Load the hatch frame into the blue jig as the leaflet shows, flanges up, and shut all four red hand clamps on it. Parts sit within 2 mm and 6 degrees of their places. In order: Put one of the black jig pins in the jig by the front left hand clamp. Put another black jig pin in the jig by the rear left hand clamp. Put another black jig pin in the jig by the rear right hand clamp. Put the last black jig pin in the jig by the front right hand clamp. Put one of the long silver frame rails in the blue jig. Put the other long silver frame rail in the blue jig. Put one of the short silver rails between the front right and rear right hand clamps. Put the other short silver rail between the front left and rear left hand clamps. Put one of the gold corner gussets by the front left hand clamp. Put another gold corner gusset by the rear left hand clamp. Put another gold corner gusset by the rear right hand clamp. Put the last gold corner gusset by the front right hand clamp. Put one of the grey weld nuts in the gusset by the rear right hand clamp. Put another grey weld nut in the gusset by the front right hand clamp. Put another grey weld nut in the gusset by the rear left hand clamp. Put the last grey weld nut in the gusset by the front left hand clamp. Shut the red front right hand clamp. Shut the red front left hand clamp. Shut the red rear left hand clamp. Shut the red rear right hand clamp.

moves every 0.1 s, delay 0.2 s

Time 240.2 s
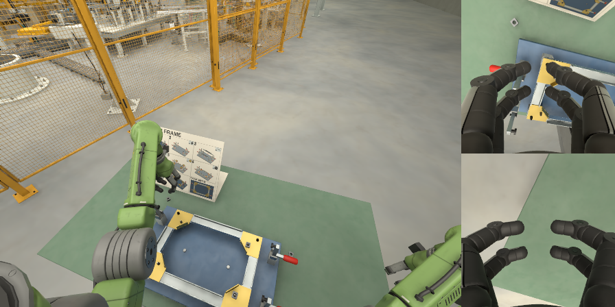C544 R633667287500600500402500480029t518477631i518522630m482523630r482478630e569624250 L440646357500600500599500489021t518519648i518482647m482481648r482519647e448602283

Lt500530496i500468495m500468495r500532495
Lt500517496
Lt500508498m500494498
Li500498499
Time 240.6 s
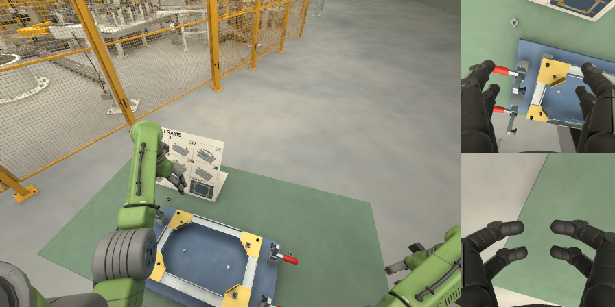C544 R633667287500600500402500480029t518477631i518522630m482523630r482478630e569624250 L440646357500600500599500489120t518568648i518432649m482432649r482568649e448602283

L501499498t500494500i500502500m500502500r500498500
L507501497t500487500i500508500m500508500r500492500
L516503494t500488500i500511500m500511500r500489500
L531505490t500491499i500510499m500510499r500490499
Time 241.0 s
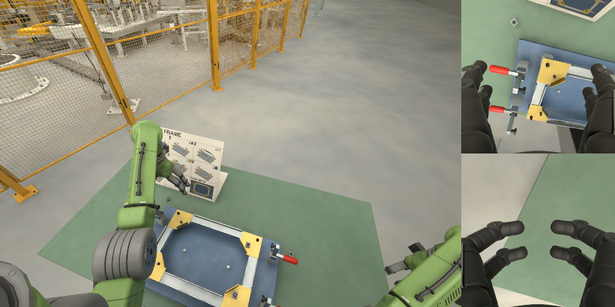C544 R633667287500600500402500480029t518477631i518522630m482523630r482478630e569624249 L440646357500600500599500489126t518574647i518427647m482427647r482573647e448602282

L544507486t500494499i500510499m500510499r500490499
L554509482t500495500i500511500m500510500r500489500
L558510480t500495500i500512500m500511500r500488500
L560511479t500494500i500512500m500512500r500488500
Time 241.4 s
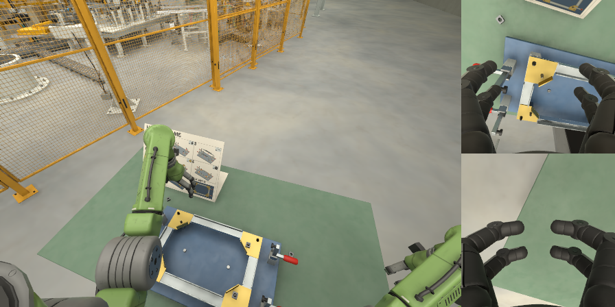C544 R633667287500600500402500480029t518477631i518522630m482523630r482478630e569624249 L452648353500600500599500489102t518559646i518441647m482441647r482559647e452603278

L561513479t500493500i500511495m500511497r500489495
L561514480t500492500i500512490m500512491r500488490
L561515482t500492499i500513485m500513485r500487485
L561516484t500491495i500511488m500511487r500489488
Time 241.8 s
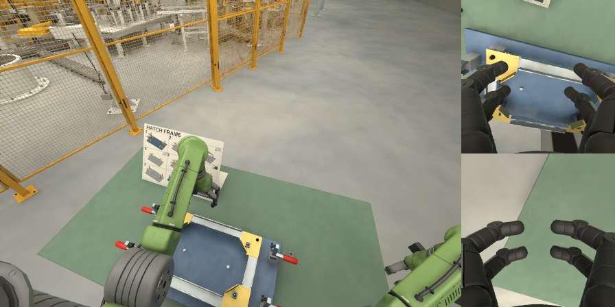C544 R633667287500600500402500480029t518477631i518522630m482523630r482478630e568624250 L476652345499600500599501489079t518552647i518456646m482455646r482544646e458605272

L561516485t500491492i500510494m500510493r500490494
L562515486t500491488i500508498m500509497r500492498
L561516486t500489489m500506500r500495500
L561516485t500490493m500504500r500496500
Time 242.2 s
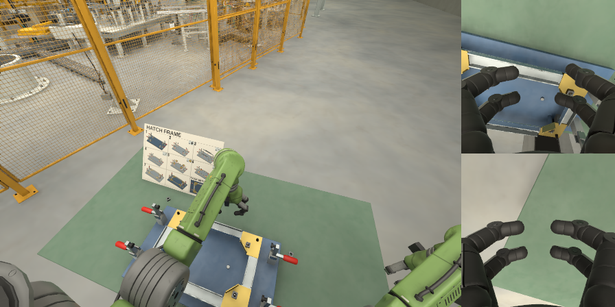C544 R633667287500600500402500480029t518477631i518522630m482523630r482478630e568624250 L498658339499600500599501489055t518541643i518470631m482469632r482530631e466606272

L561516483501501498500t500492497i500502500m500502500r500498500
L560515481501506498500t500499501i500501500
L557515479501513499500t500498498i500507497m500507497r500493497
L553515478500525499500t500498499i500501500m500501500r500499500
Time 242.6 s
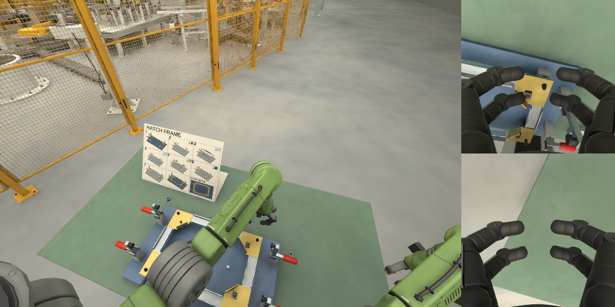C544 R632667287500600500402500480029t518477631i518522630m482523630r482478630e568624250 L524665333499600499599501489035t518528631i518477630m482477631r482523631e477606274

L548517477500536499500t500496498i500502499m500502499r500498499
L542520477500542498500t500497500i500497501m500497501r500503501
L535524478500544498500
L526528481500541498500i500498501
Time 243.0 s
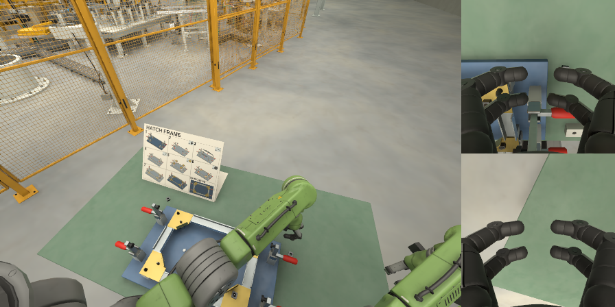C544 R632667287500600500402500480029t518477631i518522630m482523630r482478630e568624250 L547672325499600500593501464029t518525630i518480629m482480630r482520630e489606276

L518531485500536499500
L510531491500528499500
L505528495501521499500
L501522498501513498500
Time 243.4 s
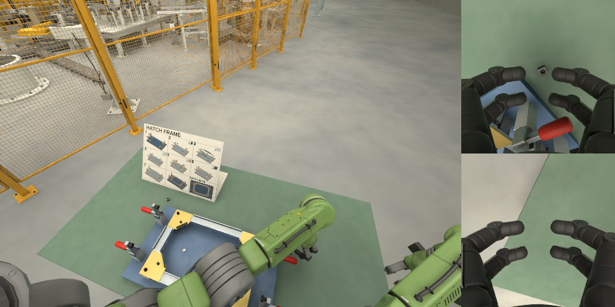C544 R632667287500600500402500480029t518477631i518522630m482523630r482478630e568624250 L561684316499600500554500416028t518523630i518478630m482478630r482522630e497610275

L500515499500508499500
L499507500
hold
hold
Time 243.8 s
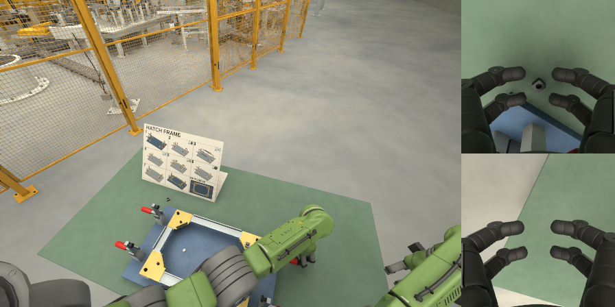C544 R632667287500600500402500480029t518477631i518522630m482523630r482478630e568624250 L563693314500600500535500406028t518522630i518478630m482478630r482522630e499614275

hold
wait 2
Le497511499
L498498499
hold
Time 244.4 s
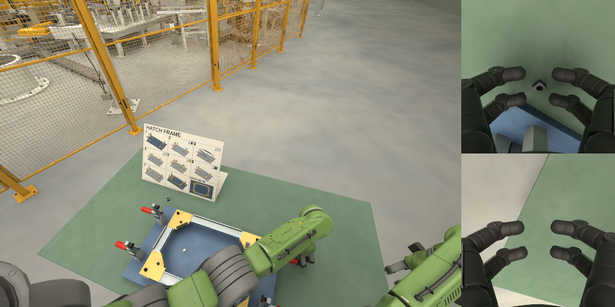C544 R632667287500600500402500480029t518477631i518522630m482523630r482478630e568624250 L563695315500600500533500406028t518522630i518478630m482478630r482522630e499614275

hold
hold
L499504499e502494501
L499509498
L499512498
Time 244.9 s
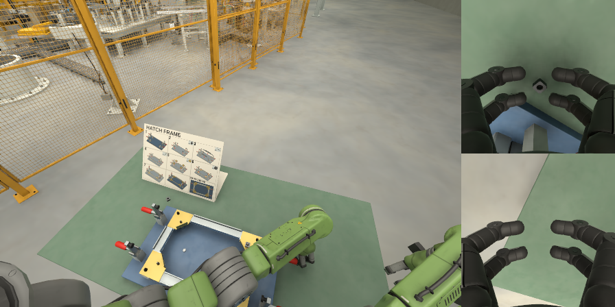C544 R632667287500600500402500480029t518477631i518522630m482523630r482478630e568624250 L563694315500600500533500406028t518522630i518478630m482478630r482522630e499615275

L499512498
L499509499501500499500
L499506499
hold
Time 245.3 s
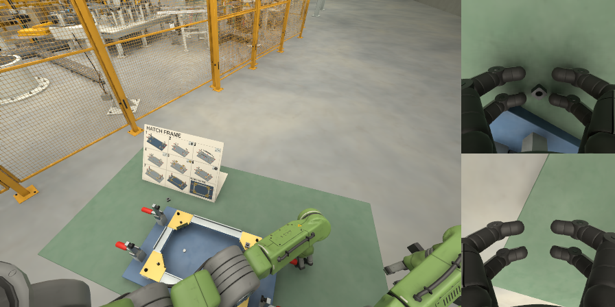C544 R632668287500600500402500480029t518477631i518522630m482523630r482478630e568625250 L563699314499600500533500406028t518522630i518478630m482478630r482522630e500615275

L499500499
hold
Lr500501501
Lt500497500i500502500m500502500r500498500
Lt500495500i500505500m500505500r500496500
hold
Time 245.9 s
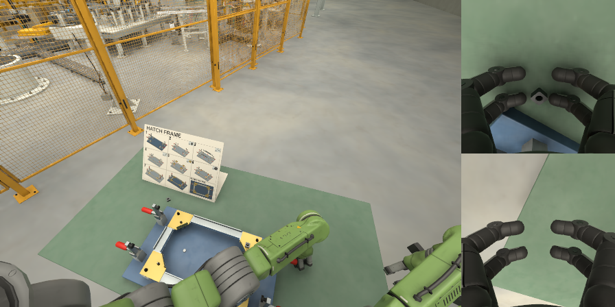C544 R632668287500600500402500480029t518477631i518522630m482523630r482478630e568625250 L563701314500600500533500406028t518522630i518478630m482478630r482522630e500616275

Lt500497501i500504501m500504501r500496501
Lt500498501i500503501m500504501r500496501
Lt500498500m500499500r500501500
Lt500501499i500502499m500503499r500498499
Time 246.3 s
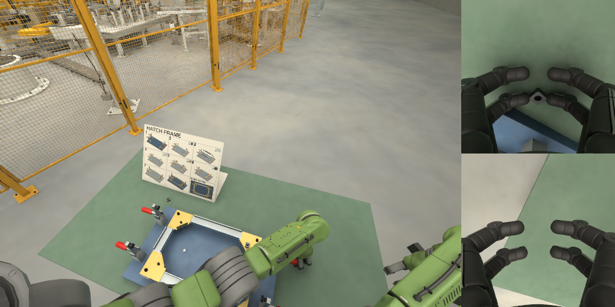C544 R632668287500600500402500480029t518477631i518522630m482523630r482478630e568625250 L563701314500600500533500406018t518517631i518483631m482482631r482518631e500616275

Li500502498m500503498r500497498
L499499499t500500499i500503499m500505499r500495499
L500493501
L501489503m500504499
Lt500499500
hold
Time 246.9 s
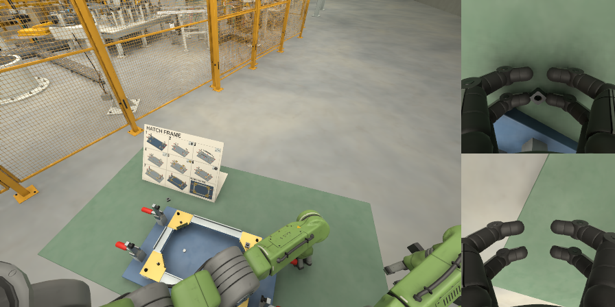C544 R632668287500600500402500480029t518477631i518522630m482523630r482478630e568625250 L563701314500600500533500406014t518517630i518486630m482483630r482517630e500616275

hold
hold
L500492504
L499484510
L493473519
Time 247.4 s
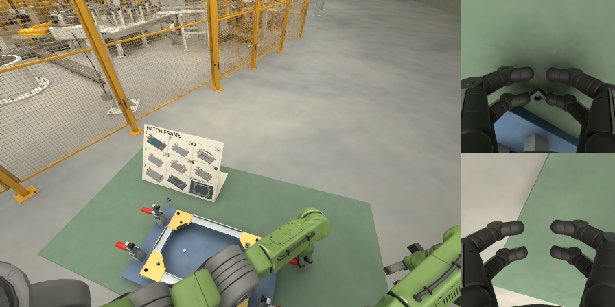C544 R632668287500600500402500480029t518477631i518522630m482523630r482478630e568625250 L563699315500600500533500406012t518516629i518487630m482483631r482517631e500615276

L482467525500502500500
L466464527500507500500
L452468524500513500500
L441474520500519501500
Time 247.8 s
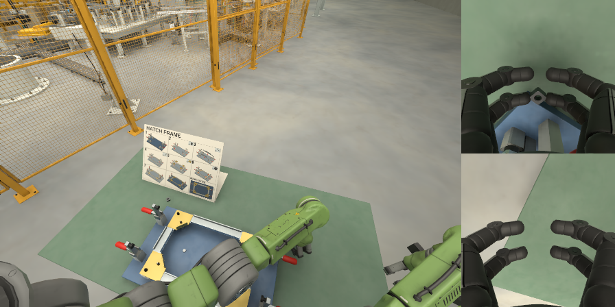C544 R632668287500600500402500480029t518477631i518522630m482523630r482478630e567625250 L561689323501600501532500405012t518516629i518487630m482483631r482517631e498612278

L437480516500522501500
L434486512499524501500
L434489509499526502500e465511489
L434491507500528502500e467512488
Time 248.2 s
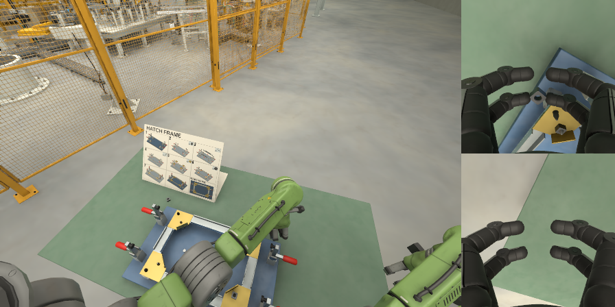C544 R632668287500600500402500480029t518477631i518522630m482523630r482478630e568625249 L539678332502600501509501400012t518516629i518487630m482483631r482517631e483614277

L434492506500529501500e469510487
L433493503499529501500e471508486
L432494500499529501500e474508485
Re500500500 L432494498500529502500e476509484
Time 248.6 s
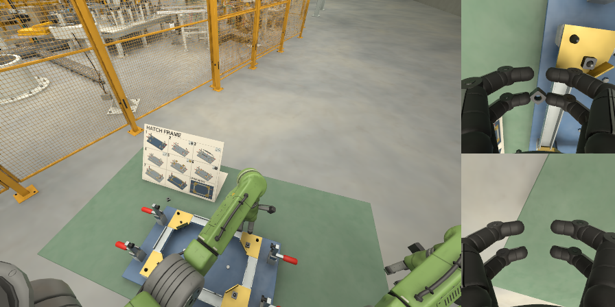C544 R632668287500600500402500480029t518477631i518522630m482523630r482478630e568624250 L513673335501600501471501404012t518516629i518487630m482483631r482517631e469618271

L433494498500529501500
L433495497500527501500
L433497497500525501500
L438502497500521502500
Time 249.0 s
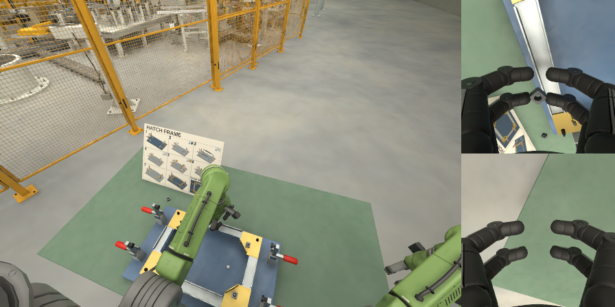C544 R633667287500600500402500480029t518477631i518522630m482523630r482478630e568624250 L486670335501600500436501424012t518516629i518487630m482483631r482517631e459621264

L445506497500518502500
L456512498499513501500
L468516498499509501500
L481517498500506501500
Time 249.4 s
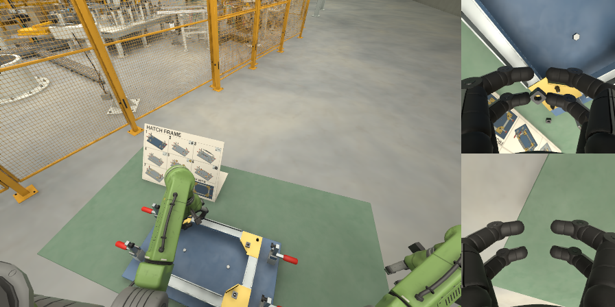C544 R633667287500600500402500480029t518477631i518522630m482523630r482478630e569624250 L464670335501600501417501444012t518516629i518487630m482483631r482517631e453624259

L491513499501504501500
L497507499
hold
hold
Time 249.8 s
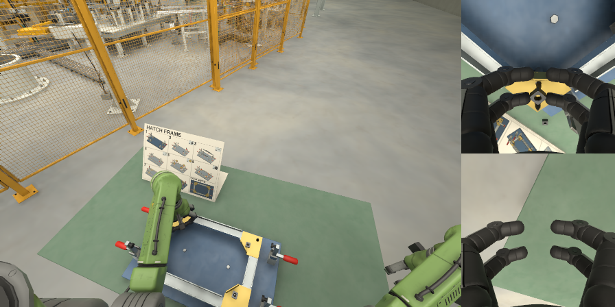C544 R633667287500600500402500480029t518477631i518522630m482523630r482478630e569624250 L452677335501600500410501455012t518516629i518487630m482483631r482517631e452627258

hold
hold
hold
L499501499
hold
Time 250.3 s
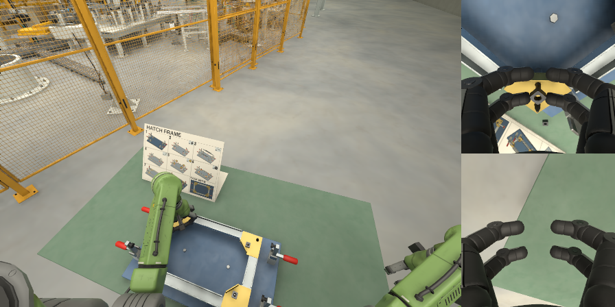C544 R633667287500600500402500480029t518477631i518522630m482523630r482478630e568624250 L452677335500600500410500456012t518516629i518487630m482483631r482517631e452628258

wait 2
L499500499500501500500
L499501500500502500500
L499503500
L500504499
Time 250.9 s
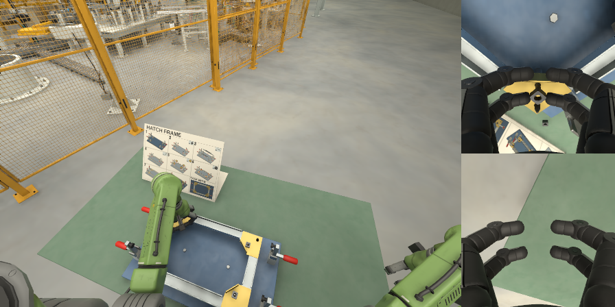C544 R633667287500600500402500480029t518477631i518522630m482523630r482478630e568624250 L452678335500600500410500456012t518516629i518487630m482483631r482517631e452628258

L500505499
L499505499
L499505499
L499505499
